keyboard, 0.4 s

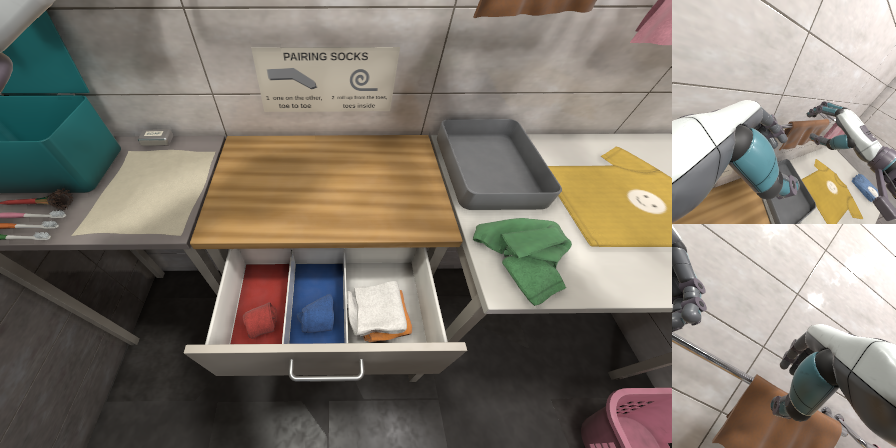R 324 61 654, 0 65 76, 0 -76 65, 52, tips 21 22 153, 30 94 155, 6 94 155. L 138 46 576, 78 59 -20, -27 2 -96, 64, tips 21 -16 153, 30 -100 155, 6 -101 154. Base. Head 0 52. Camera 1403, 0 79 61, 100 0 0

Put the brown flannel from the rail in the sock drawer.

L> d13 r28 w50 k2 q11 l9
